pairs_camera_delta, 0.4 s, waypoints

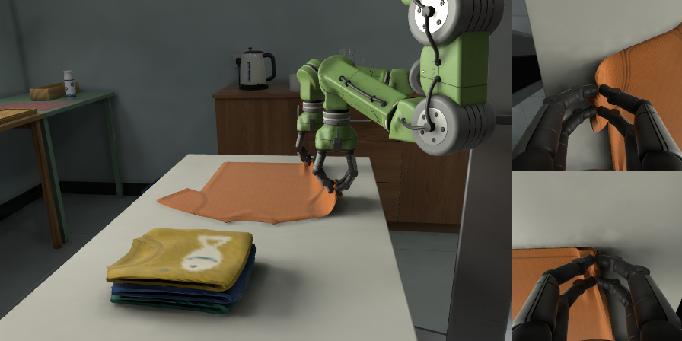R 172 -31 1331, 3 95 31, 98 2 -18, 0, tips 18 -9 145, 18 6 143, -18 7 143, -18 -8 144. L 187 36 1032, 4 95 31, -99 -2 17, 0, tips 19 9 144, 18 -6 143, -18 -8 143, -18 8 143. Base. Camera 413, -3 -95 -31

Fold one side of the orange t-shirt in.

R: position x=-9 y=-10 z=-2 rotation rx=-0.4 ry=+0.2 rz=-2.3 thumb thumb_x=+0 thumb_y=+23 thumb_z=-13 index index_x=+0 index_y=-30 index_z=-19 middle middle_x=+0 middle_y=-31 middle_z=-19 ring ring_x=+0 ring_y=+31 ring_z=-20 | L: position x=-25 y=-28 z=-5 rotation rx=-0.5 ry=+0.6 rz=-1.7 thumb thumb_x=+0 thumb_y=-22 thumb_z=-13 index index_x=+0 index_y=+29 index_z=-18 middle middle_x=+0 middle_y=+29 middle_z=-18 ring ring_x=+0 ring_y=-29 ring_z=-18 | base forward=+0 left=+0 turn_left=+0.0
